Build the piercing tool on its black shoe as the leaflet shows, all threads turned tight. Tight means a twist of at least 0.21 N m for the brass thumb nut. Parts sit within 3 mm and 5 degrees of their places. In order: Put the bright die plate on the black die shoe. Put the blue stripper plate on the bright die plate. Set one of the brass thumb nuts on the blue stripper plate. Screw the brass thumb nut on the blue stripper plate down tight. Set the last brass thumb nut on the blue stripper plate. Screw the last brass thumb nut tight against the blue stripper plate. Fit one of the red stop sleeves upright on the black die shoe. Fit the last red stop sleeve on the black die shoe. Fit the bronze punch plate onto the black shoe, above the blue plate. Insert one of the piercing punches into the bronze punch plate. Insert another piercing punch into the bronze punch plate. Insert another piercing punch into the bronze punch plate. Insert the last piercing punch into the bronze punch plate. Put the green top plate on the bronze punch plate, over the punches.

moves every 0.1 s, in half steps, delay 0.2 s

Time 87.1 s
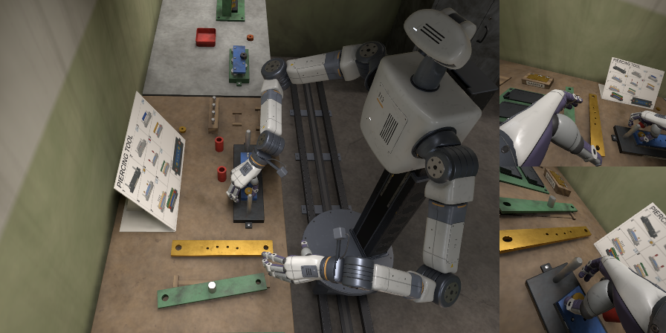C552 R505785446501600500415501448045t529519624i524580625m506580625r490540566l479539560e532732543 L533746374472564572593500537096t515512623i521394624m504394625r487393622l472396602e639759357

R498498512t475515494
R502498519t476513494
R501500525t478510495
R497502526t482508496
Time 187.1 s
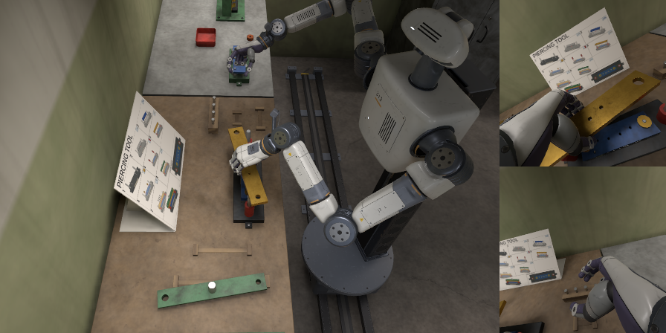C552 R496747566476564427405500532050t515514624i523579625m507580626r490540566l479539559e608688606 L506761463496599516600503505046t516486625i520423626m504427626r488427622l472429610e578753398

L510500531502520500500e497500504
L508502520500514500500e500502502
L506500511500508500500e500502500
L503496505e500500498
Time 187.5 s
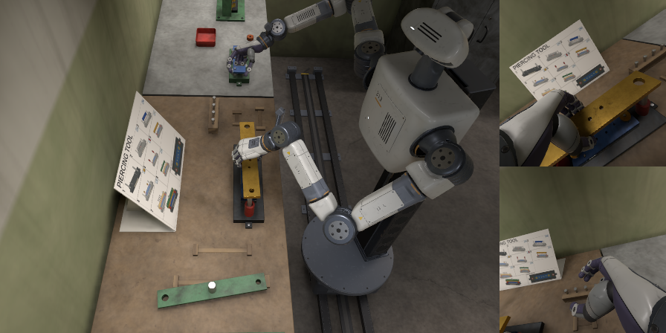C552 R496747566476564427405500532050t515514624i523579625m507580626r490540566l479539559e608688606 L508763470499599517599503490046t516486625i520423626m504427626r488427622l472429610e577753398

L504494503e500500498
Le500498498
hold
hold
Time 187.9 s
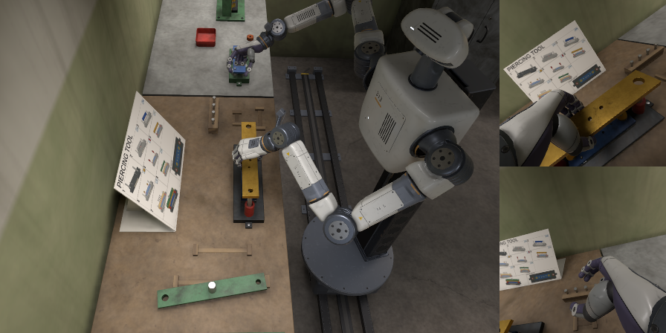C552 R496747566476564427405500532050t515514624i523579625m507580626r490540566l479539559e608688606 L508765471499599517599503488046t516486625i520423626m504427626r488427622l472429610e578754399

L502490498
L502494498
L503498496502500500500
L504500499
L504500499
L502500498
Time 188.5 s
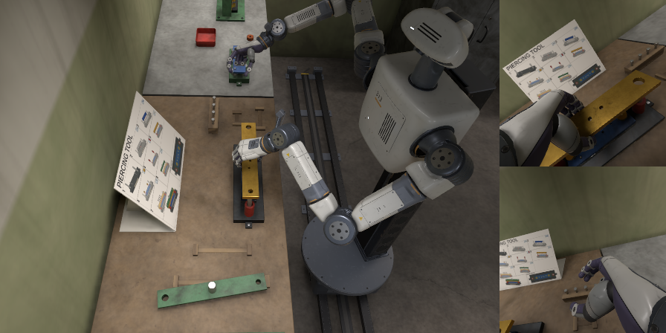C552 R496747566476564427405500532050t515514624i523579625m507580626r490540566l479539559e608688606 L508766471499598517599503488046t516486625i520423626m504427626r488427622l472429610e579755399

L502502498
L502504498
L502508500
L502512498
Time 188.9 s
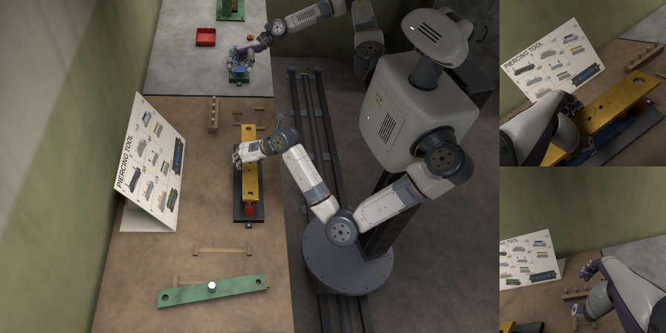C552 R496747566476564427405500532050t515514624i523579625m507580626r490540566l479539559e608688606 L508769471499598518599503488046t516486625i520423626m504427626r488427622l472429610e580756398

L504514499
L502516498
L502516500
L504516501
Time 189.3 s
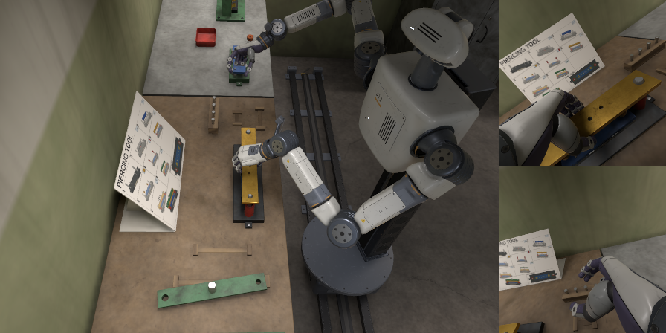C552 R496747566476564427405500532050t515514624i523579625m507580626r490540566l479539559e608688606 L508774471499598518599503488046t516486625i520423626m504427626r488427622l472429610e582758398

L504512501
L502508498
L502502498
L502496498e499498496
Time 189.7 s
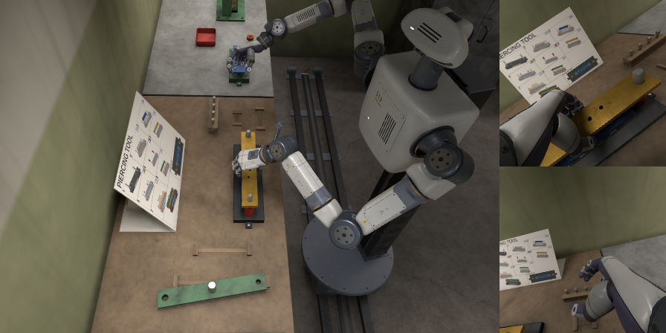C552 R496747566476564427405500532050t515514624i523579625m507580626r490540566l479539559e608688606 L508780471499598518599503488046t516486625i520423626m504427626r488427622l472429610e584760398

Le497496495
hold
hold
L502498500t500482497i500511498m500506498r500502500
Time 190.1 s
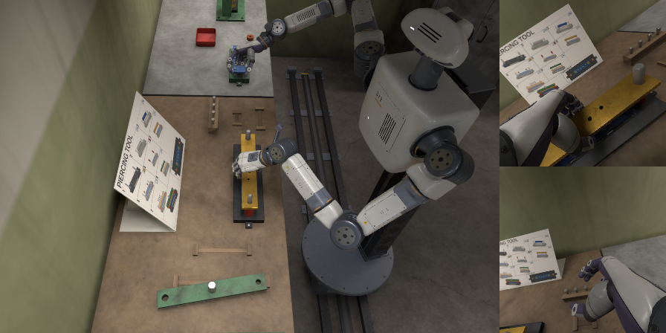C552 R496747566476564427405500532050t515514624i523579625m507580626r490540566l479539559e608688606 L508782471499598518599503488046t516486625i520423626m504427626r488427622l472429610e585760397

Lt500499500i500501500m500501500r500501500l500500501
Lt500502500i500498500m500498500r500498500l500498500
Lt500504500i500496500m500495500r500495500l500495500
Lt500507499i500490499m500488499r500491500l500485499
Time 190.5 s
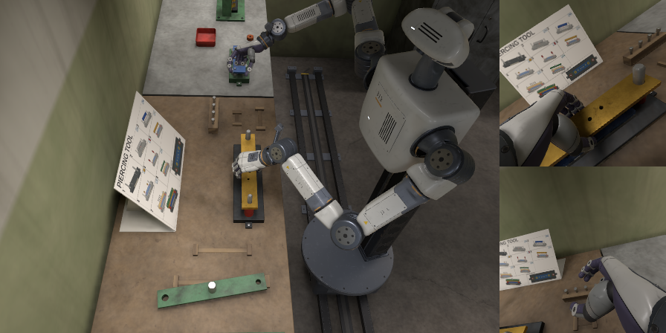C552 R497746566476564427405500532050t515514624i523579625m507580626r490540566l479539559e608688606 L508781471499598518599504488049t516488625i520422626m504426626r487427622l472429610e585760398

Lt499511499i500486499m500483498r500484500l500482499
Lt499507500i500492500m500488499r500488500
Lt499502500i501498500m500496500
Lt499498500
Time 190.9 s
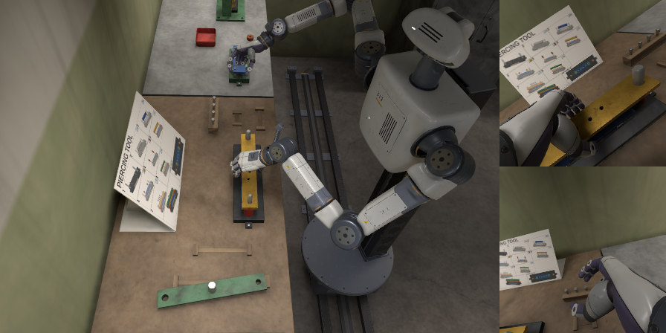C552 R497746566476564427405500532050t515514624i523579625m507580626r490540566l479539559e608688606 L508781471499598518599504488071t516497624i520410625m504411625r487414622l472411609e584760398

hold
L502496500l500499500
L500486500t500499500
L500464500
L500440500
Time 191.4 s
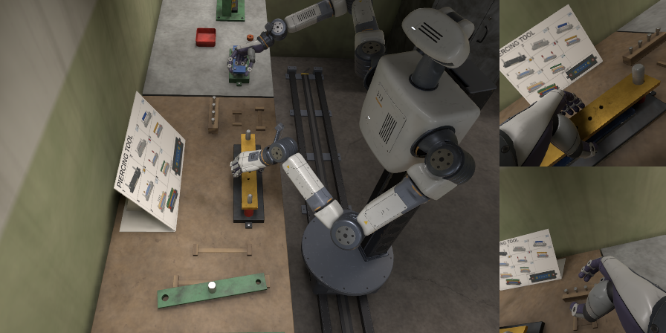C552 R497746566476564427405500532050t515514624i523579625m507580626r490540566l479539559e608688606 L509781471499598518599503488071t515496624i521411625m504410626r487411622l473409609e584760398

L500432500
L500444502
L500466500
L500484500
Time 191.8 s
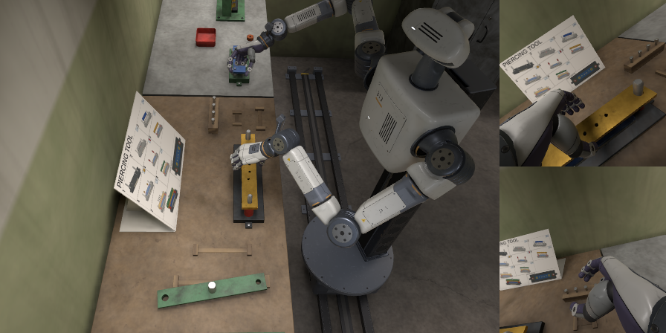C552 R497746566476564427405500532050t515514624i523579625m507580626r490540566l479539559e608688606 L508769471499598518599503488070t515496624i521411625m504410626r487411622l472408608e581757398

hold
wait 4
L498502498
L498504498
hold
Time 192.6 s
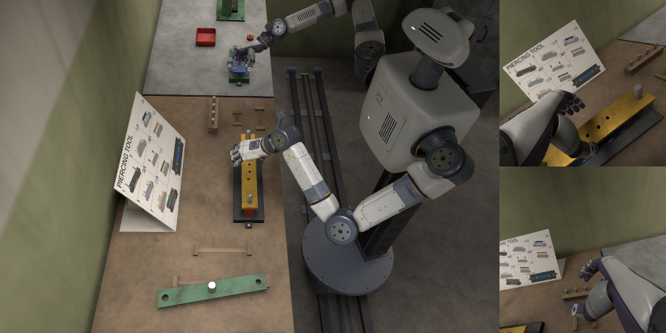C552 R497746566476564427405500532050t515514624i523579625m507580626r490540566l479539559e608688606 L508766471499598518599503488070t515496624i521411625m504410626r487411622l472408608e579755399

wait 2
Rt500499500i500502500m500499499
Rt500494501i499508502m499489495
Rt500484501i496517501m498474480
Rt500478499i494521499m499468462
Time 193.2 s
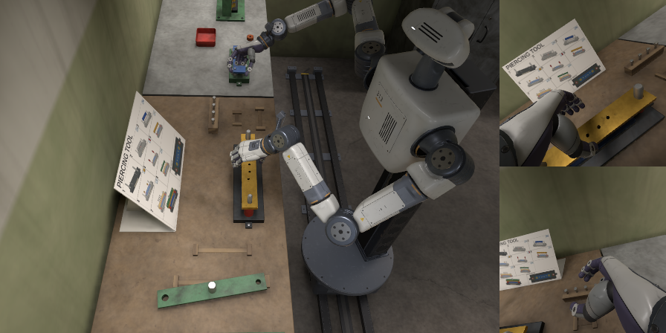C552 R497746566476564427405500532050t515514624i523580625m507579625r490540566l479539559e608688606 L508767470499598518599503488070t515496624i521411625m504410626r487411622l472408608e579755398

Rt500480498i494518497m501478458
Ri495510498m501490471
hold
Rm500499495
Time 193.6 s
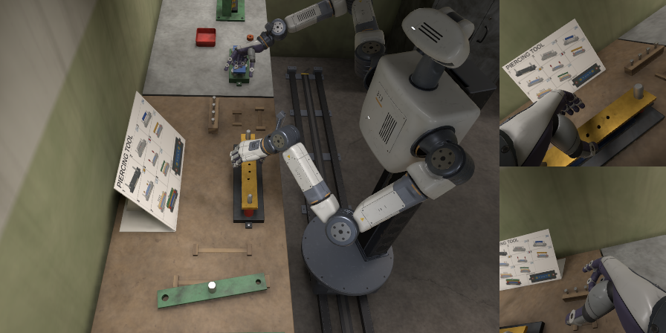C552 R497746566476564427405500532066t515493624i518602625m505546588r490540566l479539559e608688606 L508767470499598518599503488070t515496624i521411625m504410626r487411622l472408608e579755398

hold
hold
R495506503500502500500t500513501i500484502 L502496492502498500500e498496489
R487514505500506500500t500516501i500482502 L504492480504498499500
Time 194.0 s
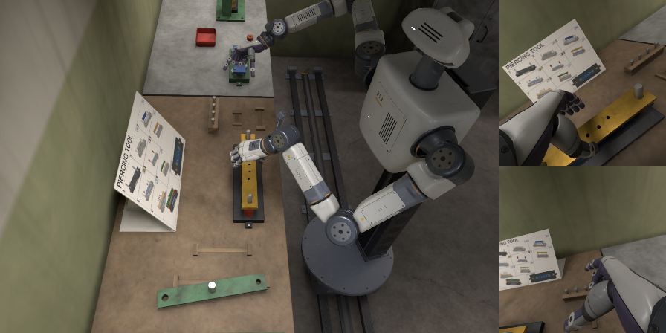C552 R497746566476564427405500532072t515488623i515605624m506544574r490540566l479539559e608688606 L508767470499598518599503488070t515496624i521411625m504410626r487411622l472408608e579755398

R472532508502512498500t500514501i500484501 L509484457509494498500
R458548514502518498500t500512500i500488500 L516478434513490499500
R449562518504524499500t500513500i500489500 L520472414516488499500e537506430
R443570521504526499500t500513500i500488500 L522468402519488498500e543500419
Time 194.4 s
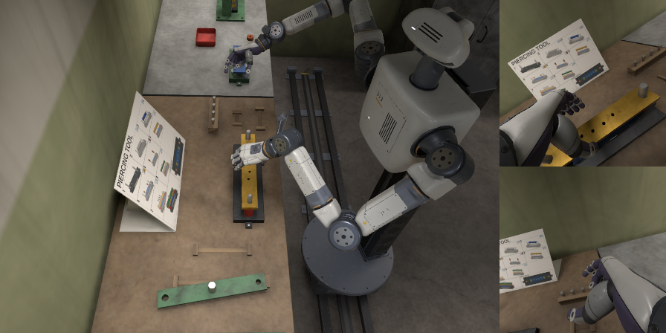C552 R493751567472565429407500537047t515504625i515587625m506544574r490540566l479539559e605688606 L510764464499598522600503491070t515496624i521411625m504410626r487411622l472408608e580755395

R441580518505526497500t500511500i500488500 L525468397521486498500e551502421
R441586518505526497500t500509500i500490500 L526468395523484499500
R452586517505522497500t500509500i500494500 L526472395523484499500
R461574512502518498500t500500499i500497499 L526472395520486500500
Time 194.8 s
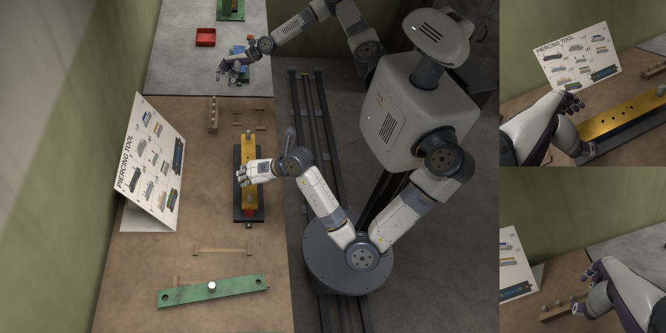C552 R480766571461567437415501553025t515518625i515572626m506544574r490540566l479539559e589690604 L515758445497593535600503502070t515496624i521411625m504410626r487411622l472408608e590756379

R476550505502512500500t501507498i501489497m500500499r500500498l500500499 L528476395520486500500
R489530502t500502500i500497500m500500501r499500500l500499500 L528478393522486501500
R498512502t501511498i501491498m500500499r500500498l500500499 L528482395522486502500
Rt501516496i502487496m500500497r500500497l500500497 L528484395522484502500
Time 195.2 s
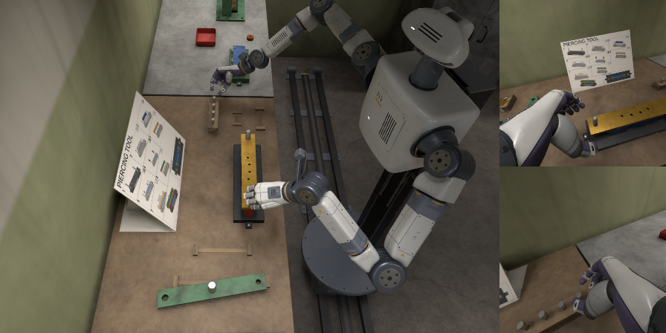C552 R473779573455568443422500562014t515525623i516563624m506543574r490541565l479539559e578697601 L520752423492587549599502513070t515496624i521410625m504410626r487411622l472408608e604757366

Rt499499501i499504501m500500501r500500501l500500501 L526488395522484502500
Rm500500502r500500502 L526490395520486504500
Ri498512503m500500502l500500502 L528494395520486504500
L527494397522484504500
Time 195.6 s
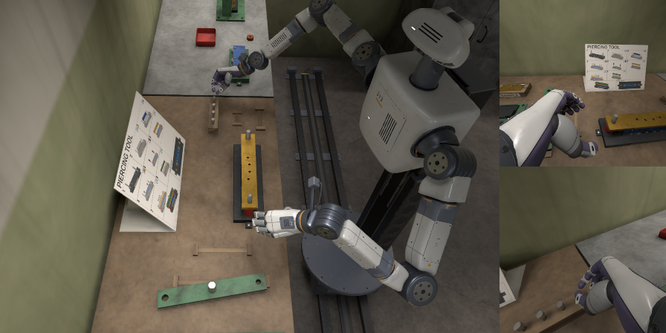C552 R473780574455569443422500562003t515533623i516559624m506543573r490540565l479539558e577698601 L525748402484578561597501524070t515496624i521410625m504410626r487411622l472408608e621756356

L525496409519486506500
L521498419515488505500
L514500444510492502500
L507500467506496501500
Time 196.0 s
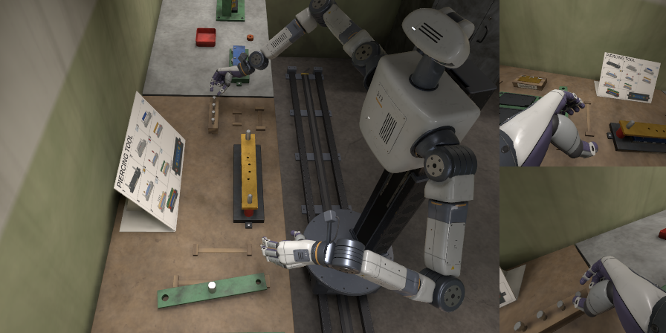C552 R473780574455569443422500562014t514526625i515567625m506543574r490540566l478539559e577698601 L530747380474567570594501535070t515496624i521410625m504410626r487411622l472408608e640753351

L503500486
hold
hold
hold
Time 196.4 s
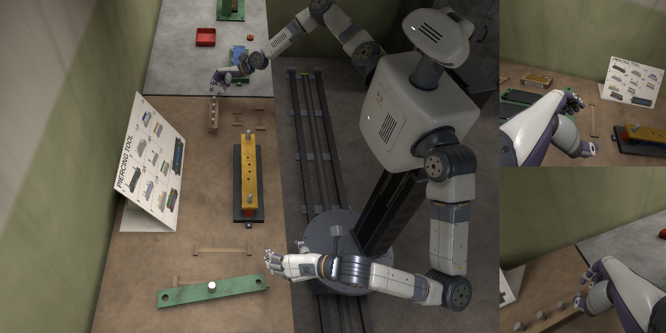C552 R473780574455569443422500562014t514526625i515567625m506543574r490540566l478539559e577698601 L531746375472565571593500536070t515496624i521410625m504410626r487411622l472408608e642753351

R498506498
R499516496
R497526493
R495532493
R495526493
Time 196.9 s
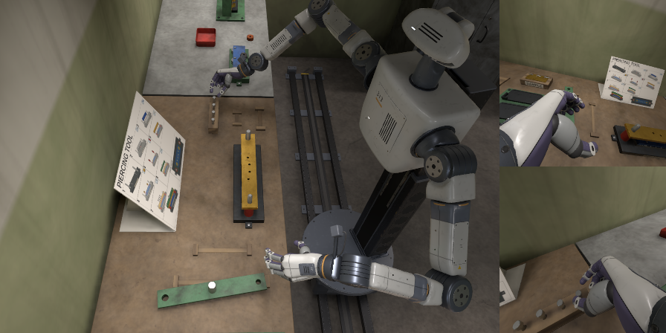C552 R473782573455569443422500562014t514526625i515567625m506543574r490540566l478539559e576699601 L531746375472565571593500536070t515496624i521410625m504410626r487411622l472408608e642753351

R497516495
hold
R500502500
hold
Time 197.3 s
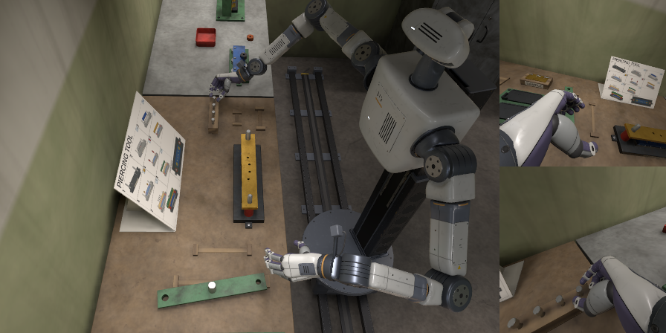C552 R472787572455569443422500562014t514526625i515567625m506543574r490540566l478539559e574702600 L531746375472565571593500536070t515496624i521410625m504410626r487411622l472408608e642753351

hold
Rt500507500i500495500
hold
Rt500507500i500495500
Rt500506500i500495500
Rt500505500i500495500
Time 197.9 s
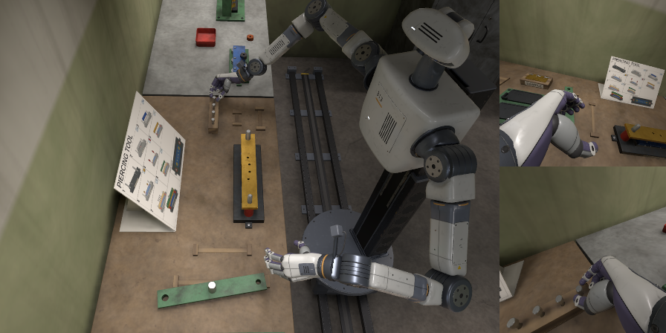C552 R472787572455569443422500562008t515531625i515564625m506543574r490540566l478539559e573703599 L531746375472565571593500536070t515496624i521410625m504410626r487411622l472408608e642753351

Rt501506500i501495500
Rt501504498i501496498
Rt501508497i501492497m500500498r500500498l500500498
Rt501512495i502488495m500500497r500500497l501500497
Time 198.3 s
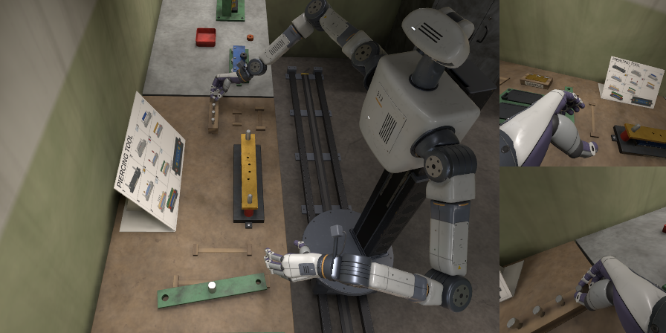C552 R472787572455569443422500562002t515535625i515560626m506543574r490540566l478539559e573703599 L531746375472565571593500536070t515496624i521410625m504410626r487411622l472408608e642753351

R500494500i502489497m500500497
R500488500m500500497r500500497l501501497
R500486500m500500497r500500497
R500488500i501488496m500500497l500500498
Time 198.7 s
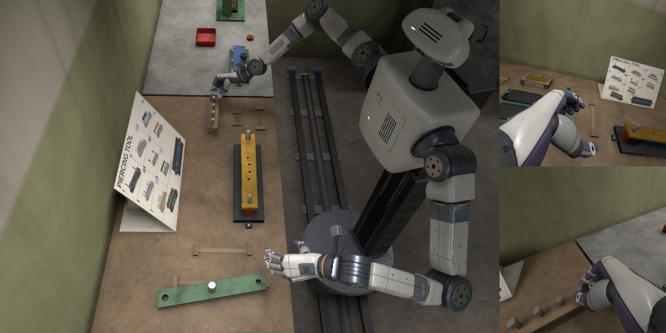C552 R472787572455569443422500562001t515536624i516560625m506544572r490540564l479539557e574702600 L531746375472565571593500536070t515496624i521410625m504410626r487411622l472408608e642753351

R500492500m500500497r500500497l500500498
hold
Rm500500497r500501497l500501498
hold
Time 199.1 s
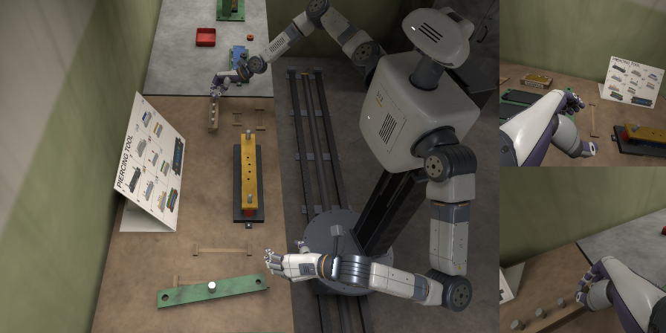C552 R472784572455569443422500562000t514536624i516560626m506544568r490540560l479540554e574701600 L531746375472565571593500536070t515496624i521410625m504410626r487411622l472408608e642753351

Rt502511497m500500497r500501498l500501498
hold
hold
Rm500501498r499501499l500501499
Re504506501 Le502500500
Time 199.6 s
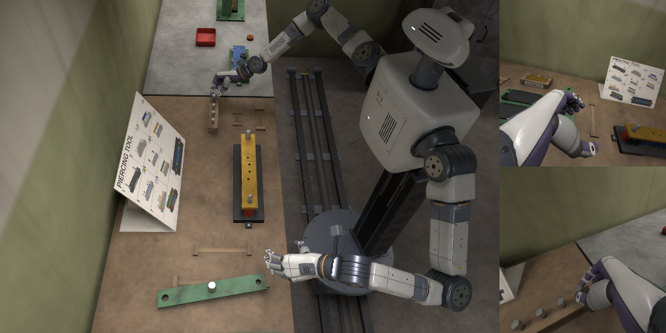C552 R472784572455569443422500562001t515536624i516560626m506544564r491541557l478541551e575701600 L531746375472565571593500536070t515496624i521410625m504410626r487411622l472408608e642753351

hold
R502502500
Re506506501 Le500500500
hold
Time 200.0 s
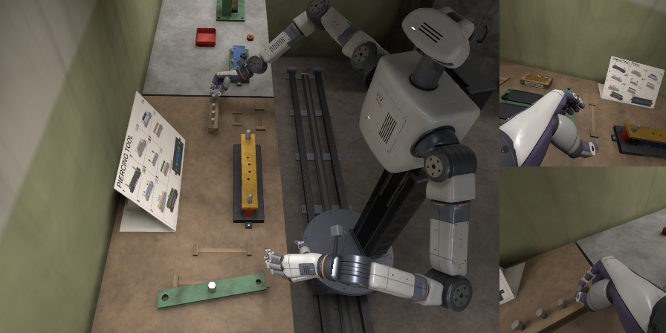C552 R472785572455569443422500562001t515536624i516560626m506545563r490542556l478542551e575702600 L531746375472565571593500536070t515496624i521410625m504410626r487411622l472408608e642753351

hold
Re506508501 Le500500500
hold
hold
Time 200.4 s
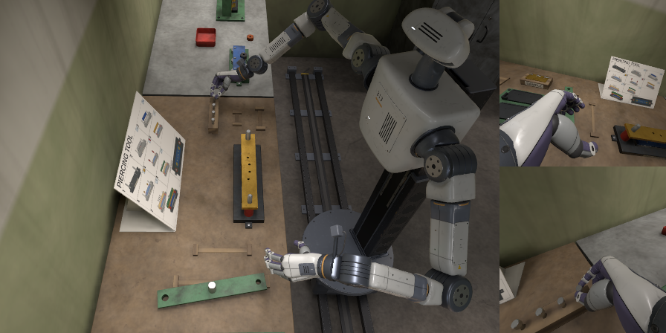C552 R472784572455569443422500562001t515536624i516560626m506545562r490542556l478542551e576702600 L531746375472565571593500536070t515496624i521410625m504410626r487411622l472408608e642753351

Re506510501
hold
Re510512502
R498494500
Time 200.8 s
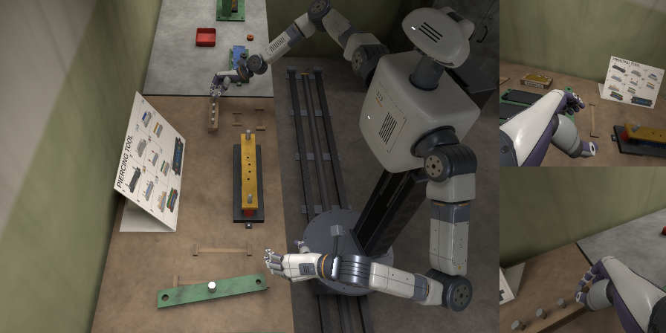C552 R471784572455569443422500562001t515536624i516560626m506545562r490542556l478542551e577704601 L531746375472565571593500536070t515496624i521410625m504410626r487411622l472408608e642753351

R500494500
R498480500
R500470498
R501458496
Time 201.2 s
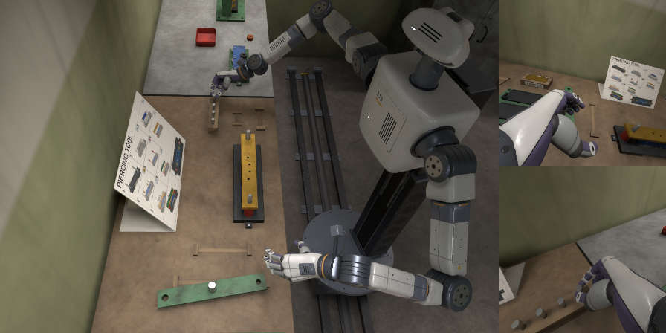C552 R472784572455569443422500562001t515536624i516560626m506545562r490542556l478542551e578705601 L531746375472565571593500536070t515496624i521410625m504410626r487411622l472408608e642753351

R504450493500498498500
R507448475500494500500
R514450454500488500500e486430491
R522458431500480500500e486438489
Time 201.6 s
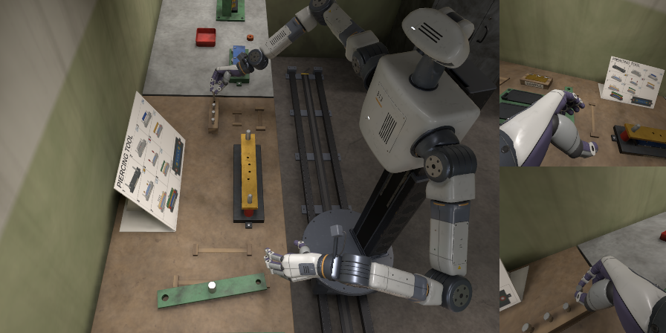C552 R472774571456569443421500562001t515536624i516560626m506545562r490542556l478542551e576692601 L531746375472565571593500536070t515496624i521410625m504410626r487411622l472408608e642753351

R528468414500474500500e480450486
R531478400500472500500e484468489
R532484396500472500500e480478488
R532486394498472500500e478486487
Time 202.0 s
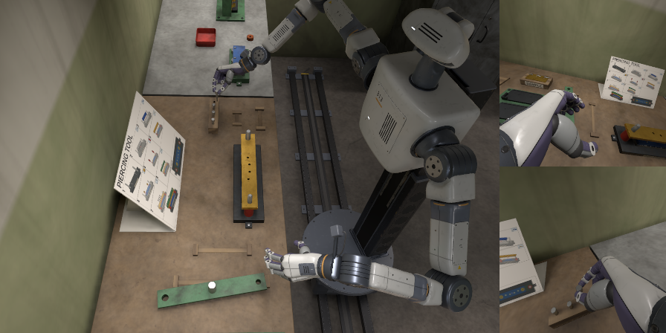C552 R477766555464569437413500549001t515536624i516560626m506545562r490542556l478542551e572680598 L531746375472565571593500536070t515496624i521410625m504410626r487411622l472408608e642753351

R532488394498470500500e476490487
R532488392500470500500e473494484
R532488392500470500500
R530488394500472500500
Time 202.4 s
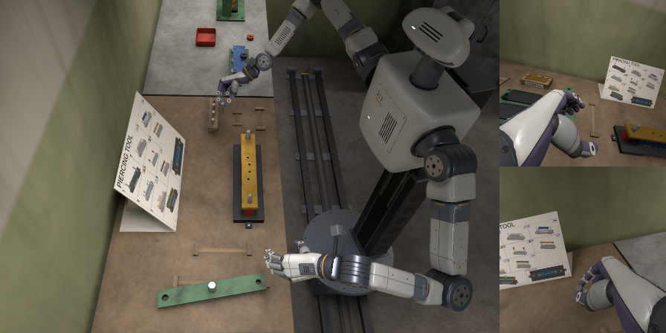C552 R484764536476569431406500533001t515536624i516560626m506545562r490542556l478542551e568678596 L531746375472565571593500536070t515496624i521410625m504410626r487411622l472408608e642753351

R532488396500472500500
R532490394498470500500
R532490394498470500500
R532492394500472500500e440482445
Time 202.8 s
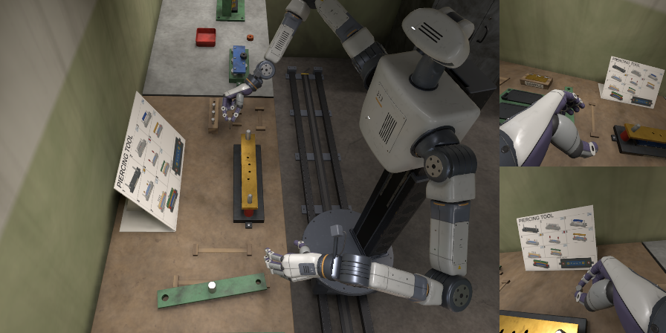C552 R491761513491569428401500513001t515536624i516560626m506545562r490542556l478542551e560675590 L531746375472565571593500536070t515496624i521410625m504410626r487411622l472408608e642753351

R532494394500472500500e437480438
R532496394498472500500e438486432
R532498392498472500500e438486424
R532500396500472500500
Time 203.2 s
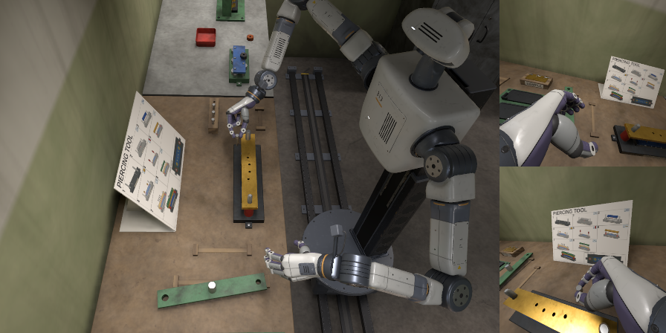C552 R498760491506569428400500492001t515536624i516560626m506545562r490542556l478542551e548672580 L531746375472565571593500536070t515496624i521410625m504410626r487411622l472408608e642753351

R529502400500472500500
R523508417500478500500
R519514437498484500500
R512516464500490500500
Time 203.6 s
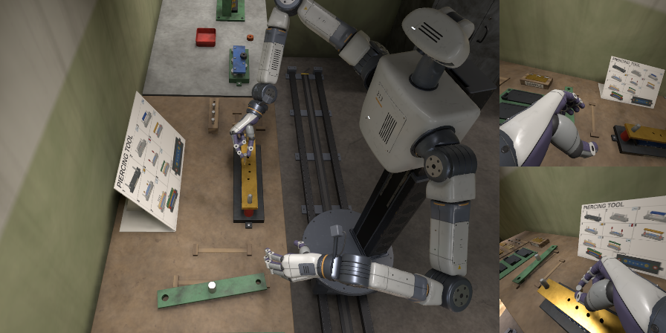C552 R505760469521569430404500472001t515536624i516560626m506545562r490542556l478542551e536670564 L531746375472565571593500536070t515496624i521410625m504410626r487411622l472408608e642753351

R505512485
R501506496500498502500
hold
hold
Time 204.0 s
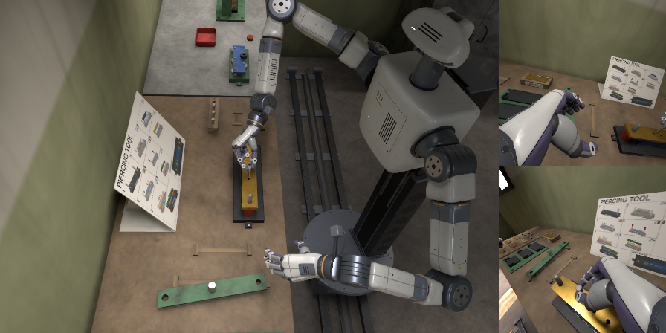C552 R508763459527569432407501464001t515536624i516560626m506545562r490542556l478542551e531672556 L531746375472565571593500536070t515496624i521410625m504410626r487411622l472408608e642753351

hold
R500502502498500500500e499500496
R497506504498500502500e497498493
R497510504e495496485
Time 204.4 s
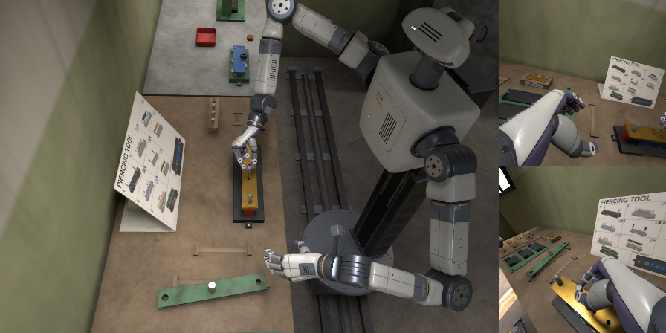C552 R508763459526569432407500463001t515536624i516560626m506545562r490542556l478542551e531673556 L531746375472565571593500536070t515496624i521410625m504410626r487411622l472408608e642753351

R500514502e491494474
R500518502e488492467
R500522500e486492458
R500524500e486490450
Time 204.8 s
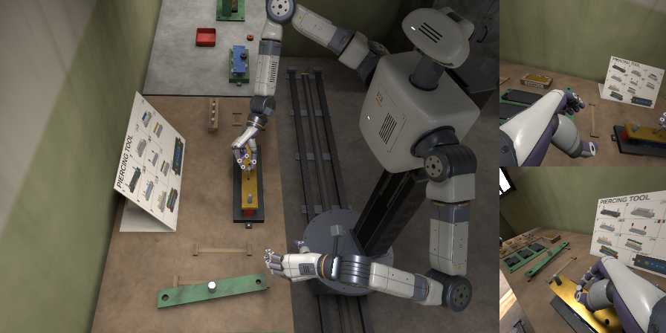C552 R508765460526568431407499463001t515536624i516560626m506545562r490542556l478542551e529672552 L531746375472565571593500536070t515496624i521410625m504410626r487411622l472408608e642753351

R500516500e491492465
R500506500e496496481
hold
hold
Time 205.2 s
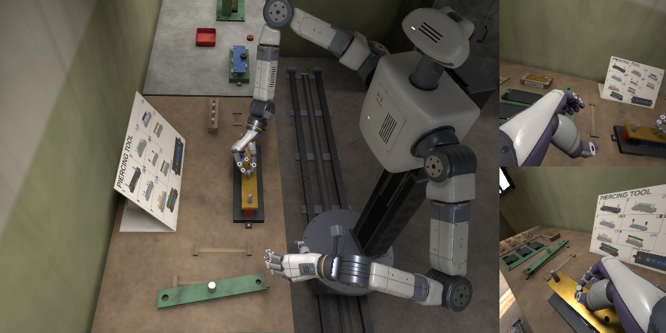C552 R508769460526568432407499463001t515536624i516560626m506545562r490542556l478542551e527670545 L531746375472565571593500536070t515496624i521410625m504410626r487411622l472408608e642753351

hold
hold
R500498498
hold
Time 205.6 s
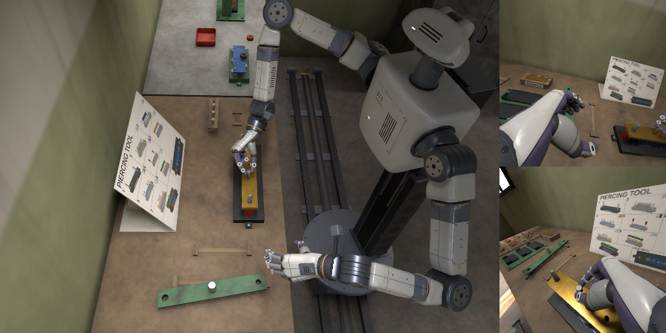C552 R508769460526568432407499463001t515536624i516560626m506545562r490542556l478542551e527670544 L531746375472565571593500536070t515496624i521410625m504410626r487411622l472408608e642753351

hold
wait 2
R500502500 L500502500
R500510500e500514502 L500510500e499514504
R500524500e500528502 L500524500e499530504
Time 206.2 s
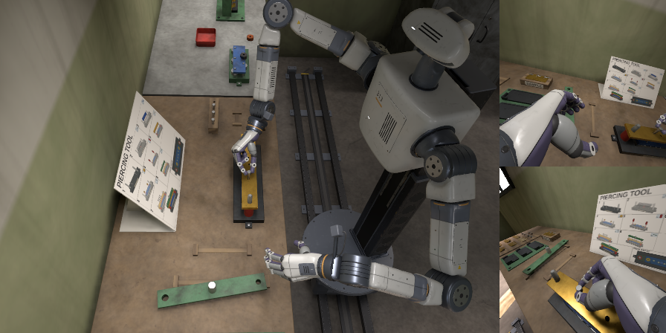C552 R508769460526568432407499463001t515536624i516560626m506545562r490542556l478542551e527670544 L531746375472565571593500536070t515496624i521410625m504410626r487411622l472408608e642753351

R500536500e500538502 L500536500e500540502
R500534500e500536500 L500534500e500536500
R500522500e500524500 L500524500e500524498
hold
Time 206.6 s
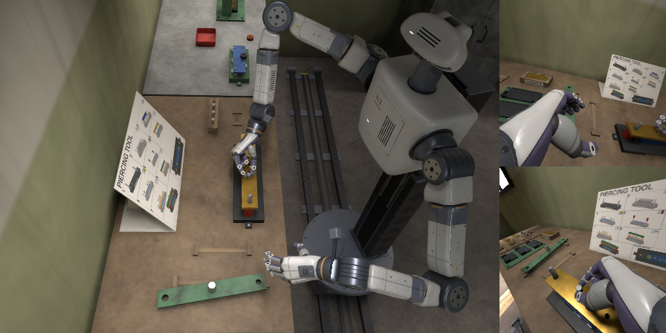C552 R508774460526568432407499463001t515536624i516560626m506545562r490542556l478542551e527675545 L531751375472565571593500536070t515496624i521410625m504410626r487411622l472408608e642758352

hold
R500504500500500500500
R500504500
hold
